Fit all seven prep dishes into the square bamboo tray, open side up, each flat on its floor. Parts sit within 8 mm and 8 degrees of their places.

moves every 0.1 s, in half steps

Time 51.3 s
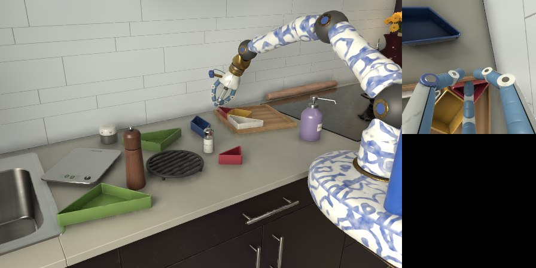C523 R516602586458587526520481596018t500483646i515509646m486508647e599524517

R458494441517472488500
R456494440516472487500
R456496440516472487500e477482478
R458498441516470487500
R459498440516470487500
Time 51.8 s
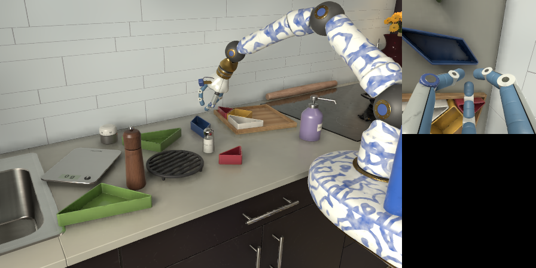C523 R504601570461587529490465593018t500483646i515509646m486508647e592518510

R458498439516472487500
R458498441516472487500
R458500441516470487500
R458500441516472487500
R458500441513472487500
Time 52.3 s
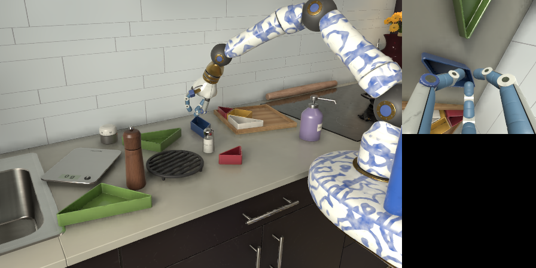C523 R493601554463587532461455580018t500483646i515509646m486508647e583514502

R458500441514472486500
R458502441516472487500
R456504440514472486500
R456504440514470486500
R459504443514472486500e468510479
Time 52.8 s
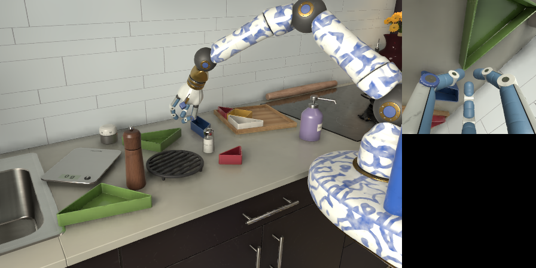C523 R481602538466588534436452559018t500483646i515509646m486508647e573514495

R461506444514472486500e469512482
R461510444514474486500
R466510453512478489500
R474510463508482491500
R485510477505488494500
